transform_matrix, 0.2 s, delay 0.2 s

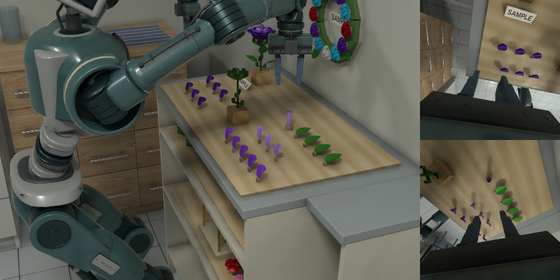R 545 -166 182, -5 -11 -99, 91 -41 0, 43. L 445 324 180, 0 0 -100, -5 -100 0, 46. Base. Camera -158 -1390 713, 32 83 -45, 93 -37 -2
right matrix: 0.406 0.913 -0.051 0.545 0.906 -0.409 -0.110 -0.166 -0.122 -0.002 -0.993 0.182; gripper: 0.043
left matrix: 0.999 -0.053 0.001 0.445 -0.053 -0.999 -0.003 0.324 0.001 0.003 -1.000 0.180; gripper: 0.046
base: 0.000 0.000 0.000

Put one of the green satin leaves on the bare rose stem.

right matrix: 0.951 0.254 -0.174 0.584 0.250 -0.967 -0.043 -0.175 -0.179 -0.002 -0.984 0.092
left matrix: 0.999 -0.052 0.002 0.445 -0.052 -0.999 0.000 0.324 0.002 0.000 -1.000 0.180
